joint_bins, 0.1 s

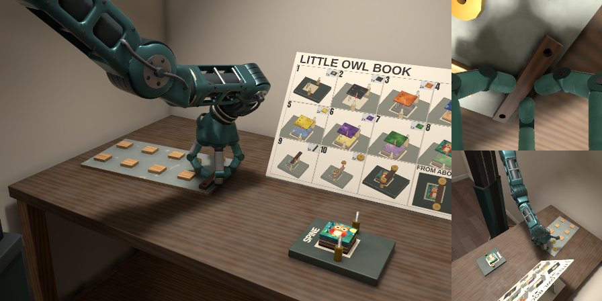R joints 40 39 43 37 -98 68, 481 -251 857, -1 0 -100, -31 -95 0, 22, tips 0 -22 136, 16 9 136, -15 9 136. Torso joints 767. Base. Camera -461 -374 1330, 92 10 -39, 12 -99 2

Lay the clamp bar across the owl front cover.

128 125 143 129 119 132 12 128 128 128 129 127 128 127 128 128 128 128 128 128
